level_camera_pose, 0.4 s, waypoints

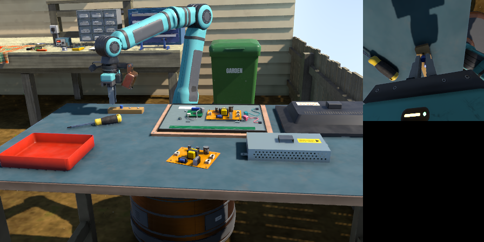R -303 393 1395, -2 100 1, 14 0 99, 12. Base. Camera 1296, -1 33 94, 100 4 0
R424598599498600501514500599012 B500500500

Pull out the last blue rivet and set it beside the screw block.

R424600599498600501514500599000
